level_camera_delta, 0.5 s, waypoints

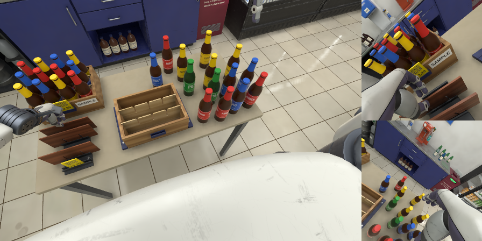R 157 224 460, 0 100 0, -35 0 94, 96, tips 15 -12 123, 21 106 124, 4 106 125, -13 107 122, -28 104 102. L -508 621 345, 0 100 0, 35 0 -94, 13, tips 15 -33 124, 24 -61 125, 6 -61 125, -10 -40 66, -21 -39 59. Base. Head -20 61. Camera 746, 0 87 49, 100 0 0

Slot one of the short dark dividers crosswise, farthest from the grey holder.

R500500500 L500531501500500500487t500493500i500508500m500508500r500500499l500500499 B500500500
